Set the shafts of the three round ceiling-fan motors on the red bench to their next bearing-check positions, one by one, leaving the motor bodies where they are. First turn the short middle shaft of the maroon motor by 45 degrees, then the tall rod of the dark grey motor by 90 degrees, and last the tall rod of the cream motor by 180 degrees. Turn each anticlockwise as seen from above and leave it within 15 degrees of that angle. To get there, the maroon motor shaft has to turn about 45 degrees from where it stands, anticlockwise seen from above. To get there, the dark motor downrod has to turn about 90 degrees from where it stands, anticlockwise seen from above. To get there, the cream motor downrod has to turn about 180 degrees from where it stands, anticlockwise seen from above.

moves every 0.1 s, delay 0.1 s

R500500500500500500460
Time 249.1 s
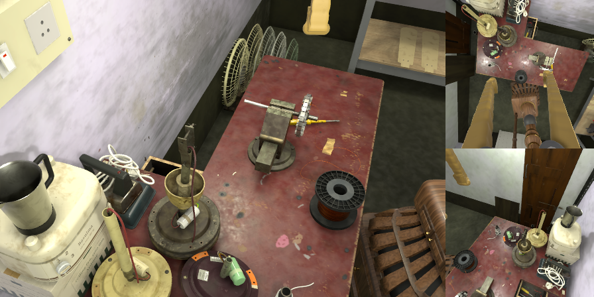C547 R542592425500600500500500600140

R499503498500501500460
R498508495499503500460
R495518491498506500500
R492528486497509501460
R490537481496512501460
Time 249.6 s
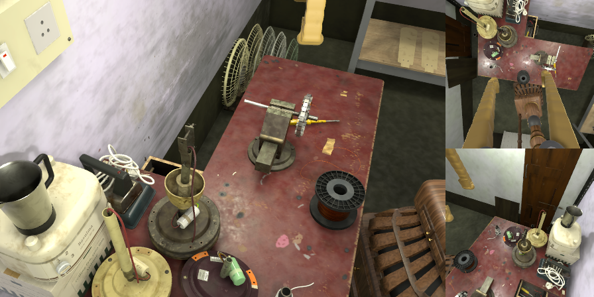C547 R539600421500600498509502600122

R488542478495514502460
R487545476494515502460
R488545476494515502460
R487545476495515502460
R487545477495515502460
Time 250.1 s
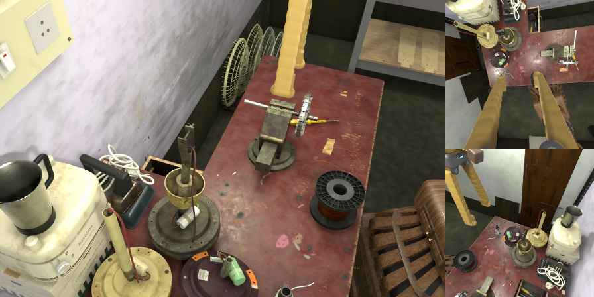C547 R533625408496599489536511593077

R487545477494515502500
R487545476494515502500
R487545476494515502500
R487545476494515502500
R487546477495515502500
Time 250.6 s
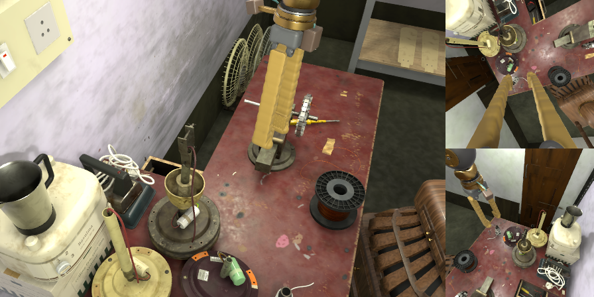C547 R526650394490598482560521577046

R487546477495515502500
R487545476494515502500
R487545476494516502500
R487545477495515502500
R487545477495515502500
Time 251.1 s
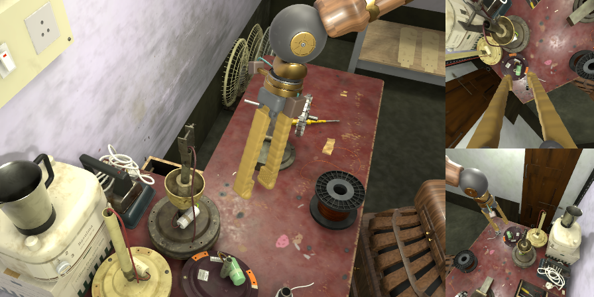C547 R519676381482596477579528554046

R487546478495514502500
R487545479495512502500
R488543483496509502500
R489539487497507501500
R491530491498504501500
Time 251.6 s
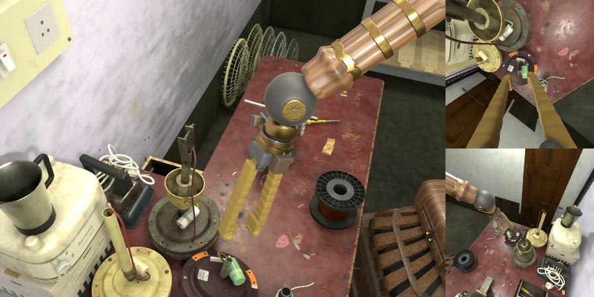C547 R512700371475594475588533534046

R494520494499502501500
R497510497
hold
hold
hold
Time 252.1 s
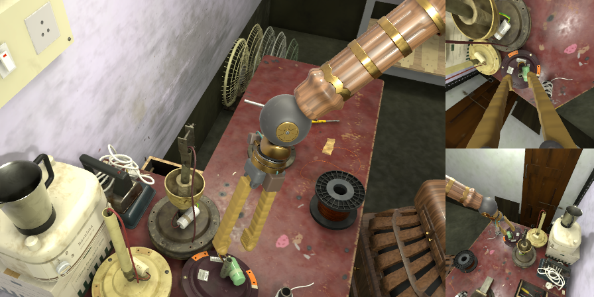C547 R510706369474593475588534532046

hold
R500504499
R499509497501500500500
R497515495501499499500
R495520495501499499487
R495521495501499500500
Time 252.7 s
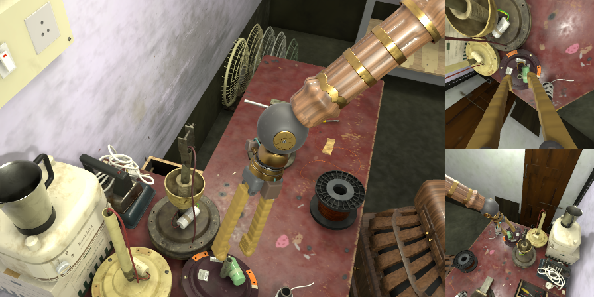C547 R509712368475594476588532534046

R496518495
R497512497
R498507498
R499503499
hold
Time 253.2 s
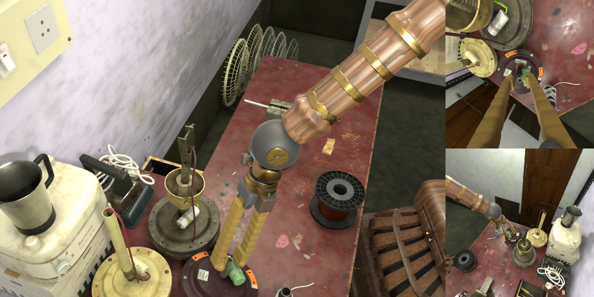C547 R508718366475594476588533535033

R500500500500500500467
hold
hold
hold
hold
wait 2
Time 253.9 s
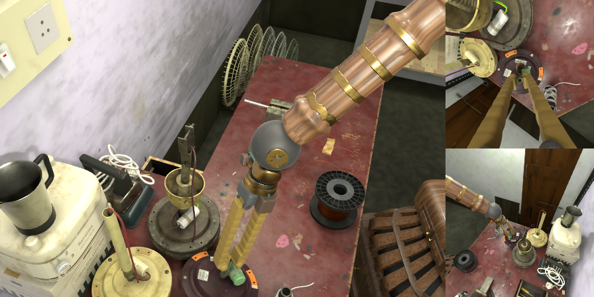C547 R507718366475594476588533534016

hold
hold
hold
R501499500502493502500
R501499500504485504500
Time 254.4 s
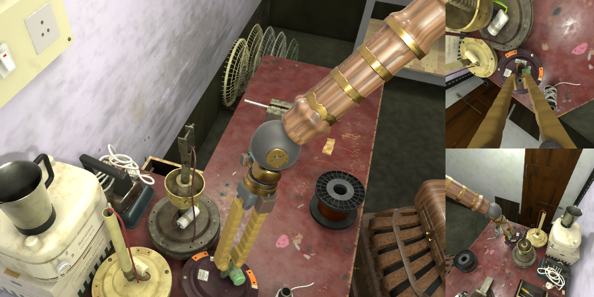C547 R507718366475594476587533536015

R501499501506477506500
R501499501508471507500
R501499500509468508500
R501499500509468508500
R501499501507474507500
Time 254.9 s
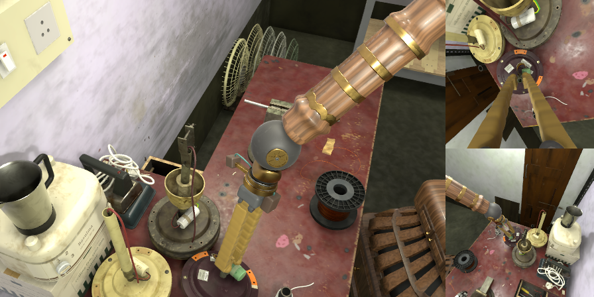C547 R507718366475594476554534577015

R501499501505481505500
R501499500503490502500
hold
hold
R501499501500500500516
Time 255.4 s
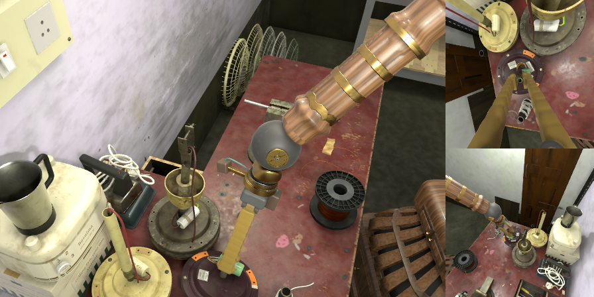C547 R507718366474594476533532589015

hold
hold
hold
R500499500
hold
R500499500500499500525
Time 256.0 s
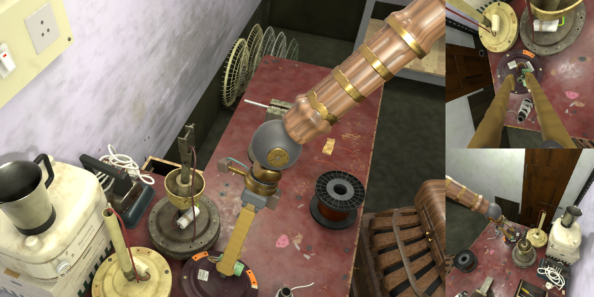C547 R508718366474594476533532589032

R501496501
R502491502
R504484504501501500500
R504477507501503500500
R501473508502506501500
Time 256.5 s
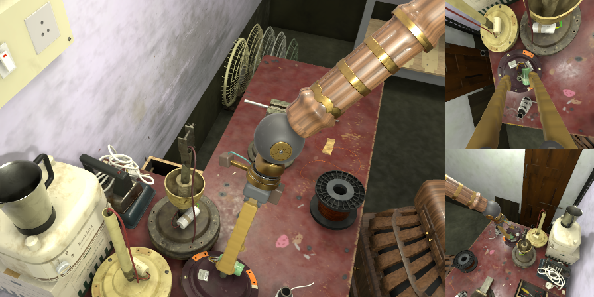C547 R509712368474594477533531589056

R498473509504508501500
R494474510506512501500
R490476511507515501500
R488477511508517502500
R487477511508517503500
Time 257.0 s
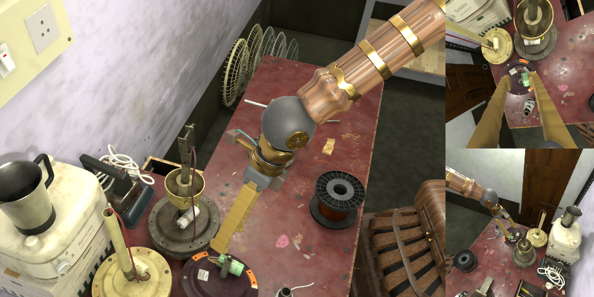C547 R505698373468595494553523581056

R487476510508517503500
R488476511509518502500
R488476511509518502500
R487477511508517503500
R488477511508517503500
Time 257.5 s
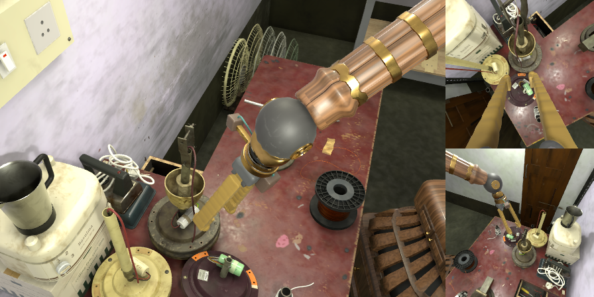C547 R498685379466592518576515563056

R489478511509517503500
R490479510508516502500
R491481508507513502500
R493487506505510502500
R496493504503506501500
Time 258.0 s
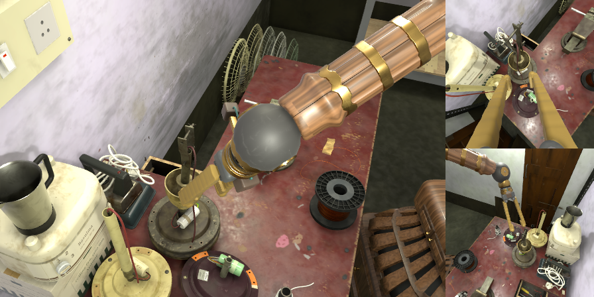C547 R493674384470587538590512543056

R498496502502503500500
hold
hold
hold
R499503504
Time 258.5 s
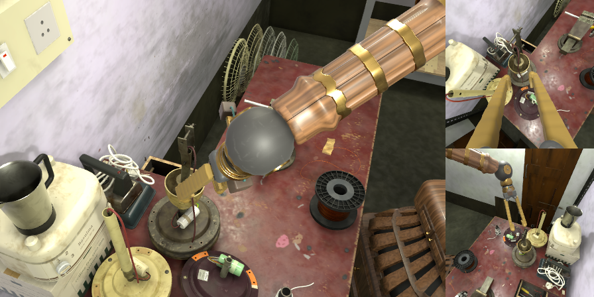C547 R492673384471587540591511540056

R497506509
R493510515
R490512520
R489514524
R488514526500500500490
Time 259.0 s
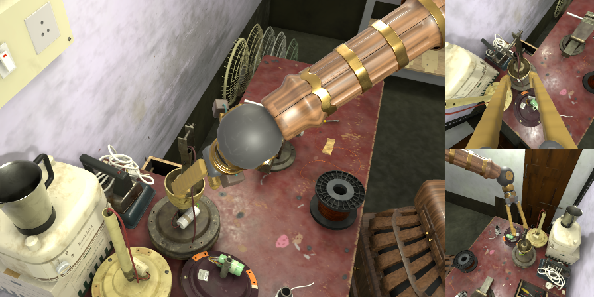C547 R488679393471587540591511540056

R488513525
R489511523
R491508519
R493507515
R495505511
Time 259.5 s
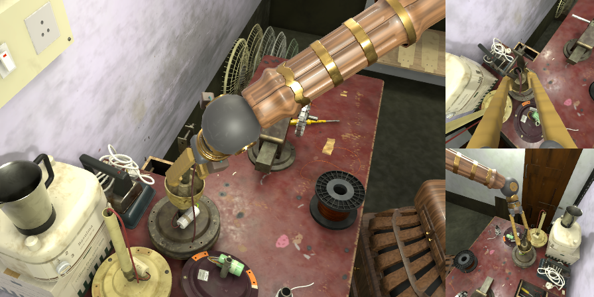C547 R482685405471587540591511540046

R497503506
hold
hold
R500499500500500501460
R500500500500500501460
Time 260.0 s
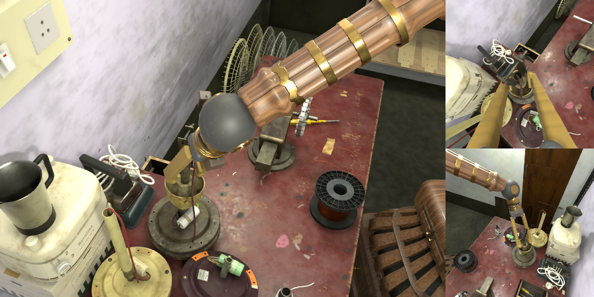C547 R481686406471587540591512540046

R500500500500500500460
hold
R500500500500500500460
hold
hold
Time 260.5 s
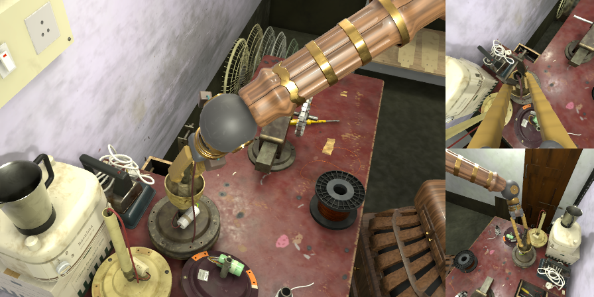C547 R481686406471587540591512540020

R501499500
hold
hold
hold
hold
R500499500500496500500
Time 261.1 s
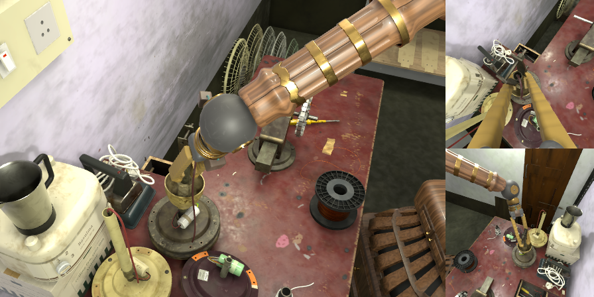C547 R481686406471587540591512540019

R500499501500491500500
R499499501500486500500
R499499502500483500500
R498499502500482500500
R498499501500482499500
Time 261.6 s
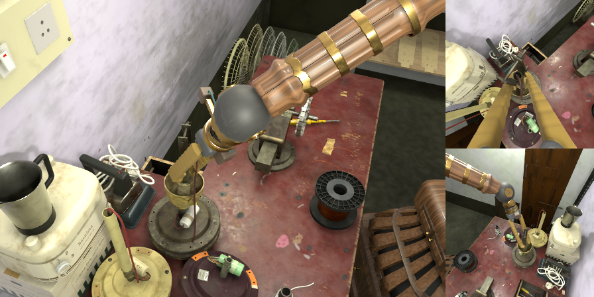C547 R480686407461587531577512563019

R498499501500482499500
R498499501501482500500
R498499501501481500500
R498499501501481500500
R498499501501482500500
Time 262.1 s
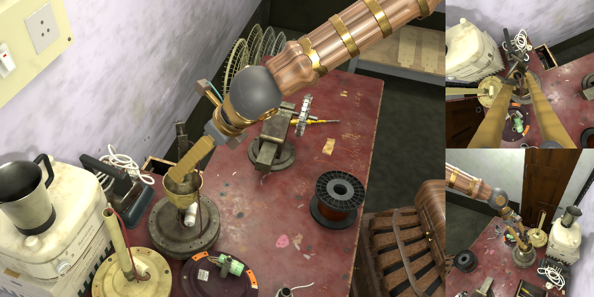C547 R479686407452587515549513586019

R498499500501482500500
R497499500501482499500
R497499500501482499500
R497499500501482500500
R498499499501482500500
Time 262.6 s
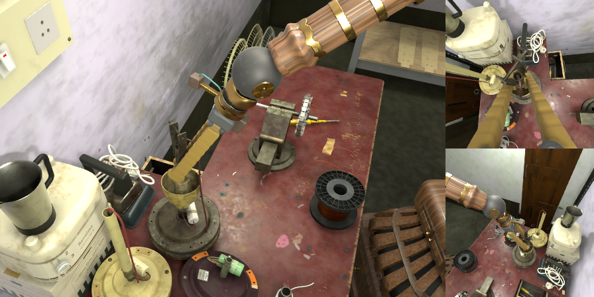C547 R477686407450587497517512598019

R498499499501482500500
R498500499501482500500
R498500499501482500500
R498500498501481500500
R498500498501481499500
